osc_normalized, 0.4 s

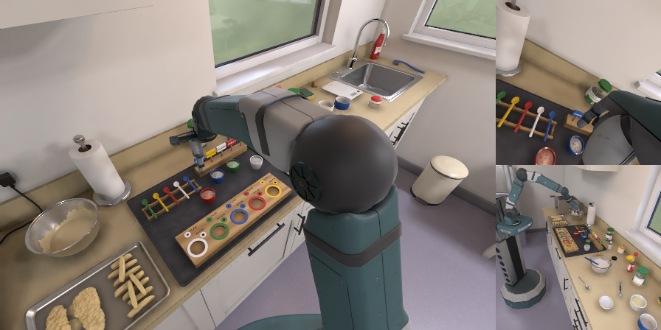R 553 310 254, -12 6 -99, 93 36 -9, 47, tips 15 4 125, 15 88 126, 6 44 74. Base. Head -2 44. Camera 21 171 752, 71 -2 -70, -3 -100 0

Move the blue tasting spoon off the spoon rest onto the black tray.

[0.207, 0.085, -0.003, 0.113, 0.459, -0.756, 0.54, 0.000, 0.081, 0.001, 0.000, -0.099, 0.000, 0.000, 0.000, 0.000, 0.000, 0.000, 0.000, 0.000, 0.000]
